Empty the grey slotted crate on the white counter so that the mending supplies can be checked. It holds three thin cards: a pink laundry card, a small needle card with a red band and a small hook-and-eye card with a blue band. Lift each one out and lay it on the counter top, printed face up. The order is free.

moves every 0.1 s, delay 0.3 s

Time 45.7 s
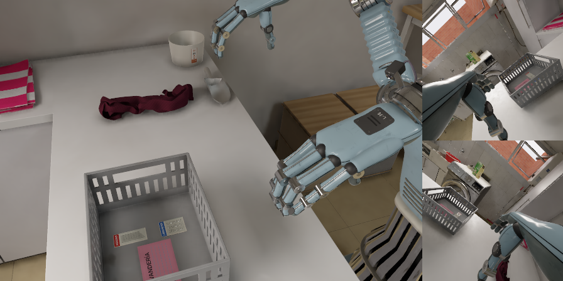C540 R521596452500600500405500470108t516523626i525655627m507655627r489656622l472656603e610583505 L542602345500600500595500530108t516477626i525345627m506345627r489344622l472344603e614582294

hold
R501497500e497501502 L501496500
R502489500e492501506 L502489500e493500501
R503481501500500501500e488496507 L503481501500500501500e490499502
R502476501e487492506 L502476501e492493504
R501472500e490484501 L501473500e492489506
R500475500e498478499 L500476500e495488505
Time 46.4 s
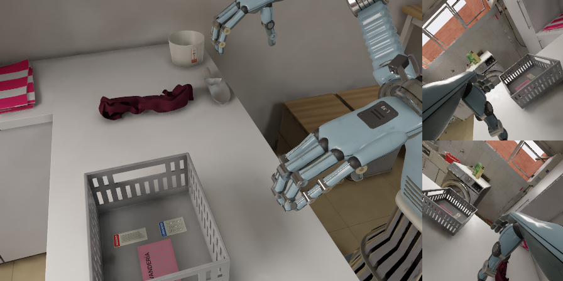C540 R522589452499600500405499470108t516523626i525655627m507655627r489656622l472656603e607582507 L542596345499600500595501530108t516477626i525345627m506345627r489344622l472344603e612582294

R500480500e504476499 L500480500e497488504
R500481499e506476499 L500482500e498489504
R499482499e505476499 L500483500e497490504
R499484499e505476499 L499484499e496491504
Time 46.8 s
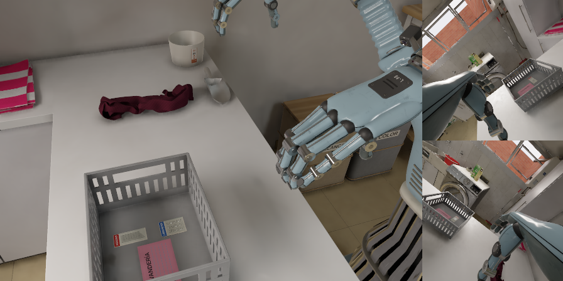C540 R522580452499600500405500470108t516523626i525655627m507655627r489656622l472656603e606573507 L542586345499600500595500530108t516477626i525345627m506345627r489344622l472344603e609576296

R499489500500500500500e503480501 L498489499e496494503
R498496499e499491501 L498497499500500499500e494502502
Re498499500 Le495505502
hold
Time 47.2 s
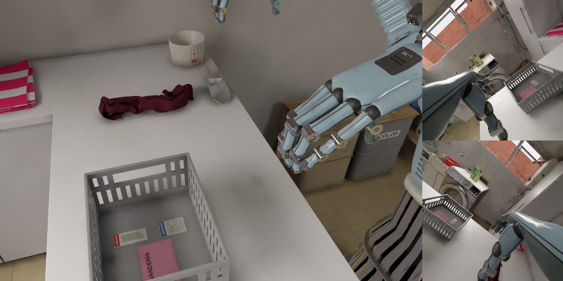C540 R521573452500600500405500470108t516523626i525655627m507655627r489656622l472656603e608562507 L542579345500600500595500530108t516477626i525345627m506345627r489344622l472344603e608573298

hold
hold
hold
Rr500498501
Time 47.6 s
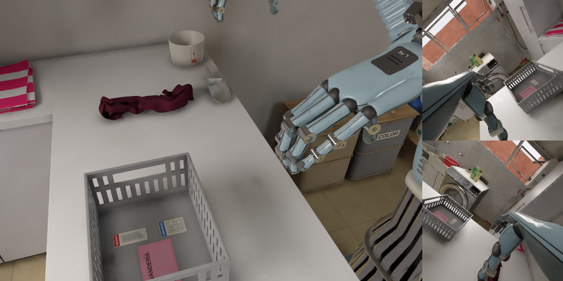C540 R521573452500600500405500470108t516523626i525655627m507655627r489656622l472656603e608562507 L542580345500600500595500530108t516477626i525345627m506345627r489344622l472344603e607574298

Rr499479504l501490507
Ri501500500r500433491l504453517
Rr501420466l508418496
Rr501440449l507423460
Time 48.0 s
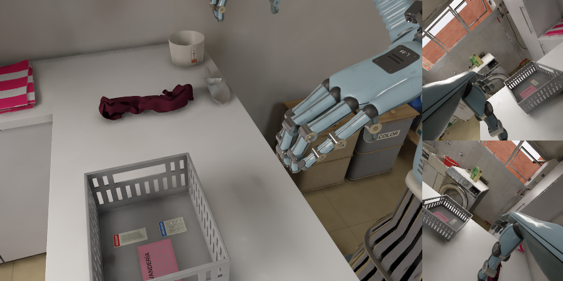C540 R521573452500600500405500470108t516523626i525655627m507655627r488649624l472653605e608562507 L541580345500600500595500530108t516477626i525345627m506345627r489344622l472344603e607574298

Rr501475465l504458445
Rr501494487l501489468
Rr501499497
Rr501500496l502500497
